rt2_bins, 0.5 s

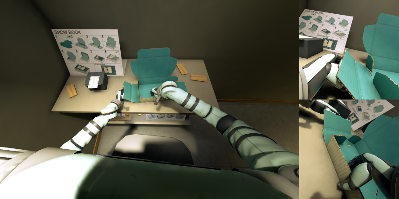R 439 10 16, -8 0 -100, 80 59 -7, 44, tips 13 11 104, 17 68 105, 3 66 104. L 461 187 17, 55 -66 -51, -81 -57 -13, 50, tips 13 -8 104, 18 -71 105, 3 -71 105. Base. Head 6 56. Camera 108 8 603, 47 5 -88, 10 -100 -1

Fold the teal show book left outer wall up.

0 128 128 128 128 128 128 121 127 127 128 128 129 128 128 128 128 131 118 148 142 77 93 94 128 128 128 128 128 128 128 128 128 128 128 128 128 128
